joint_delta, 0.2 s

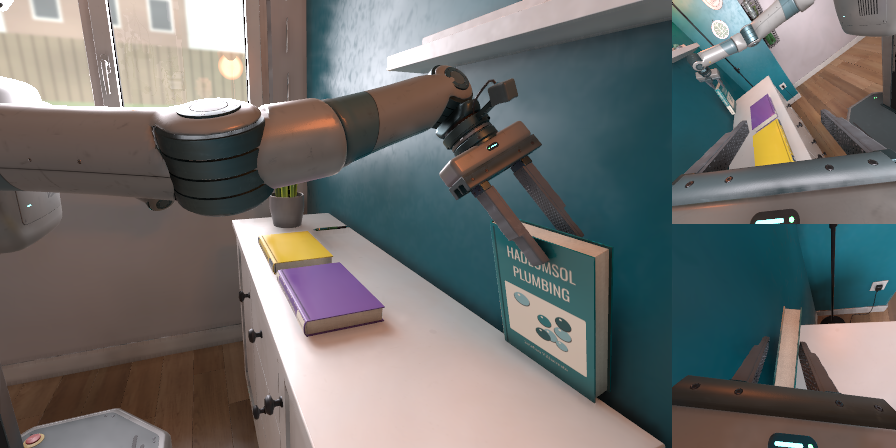R joints 87 34 -69 56 -145 92 111, 857 -527 214, 36 -58 -73, -90 0 -44, 52. L joints 35 46 3 110 121 -98 114, 489 263 252, -4 -91 -41, -88 22 -41, 128. Torso joints 603. Camera 426 -832 361, 35 90 -27, 93 -36 2

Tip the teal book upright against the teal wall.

R525433416374500496467496 L499501500500500501498500 T501
